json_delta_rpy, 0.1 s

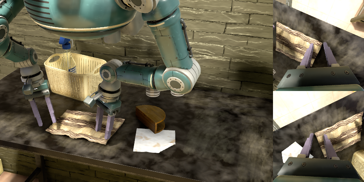R 63 15 54, -3 18 -98, 6 98 18, 36. L -21 204 54, 9 -19 -98, -78 60 -18, 36. Camera -572 -690 682, 67 59 -45, 67 -74 1

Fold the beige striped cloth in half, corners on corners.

{"right": {"position": {"x": 0.7, "y": 0.8, "z": -1.0}, "rotation": {"roll": 0.1, "pitch": 0.7, "yaw": -3.7}}, "left": {"position": {"x": 0.0, "y": -0.3, "z": -0.4}, "rotation": {"roll": 0.1, "pitch": 0.3, "yaw": 3.8}}}
